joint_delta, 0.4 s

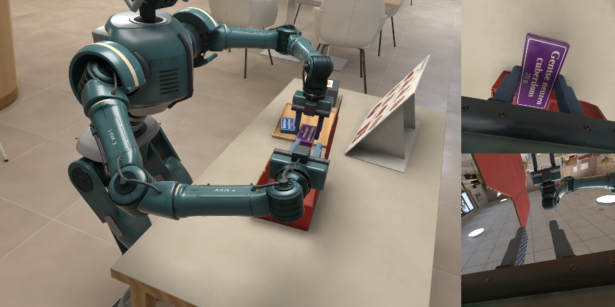R joints 60 40 -42 66 -34 83 -78, 542 -162 269, -10 99 0, -99 -10 -2, 35. L joints 86 43 -84 101 -92 94 -25, 464 179 120, 0 0 -100, 99 10 0, 51. Torso joints 329. Base. Camera 709 -992 746, -33 79 -52, 90 42 7

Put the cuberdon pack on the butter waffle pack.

L503301495391487501590490 B500500500
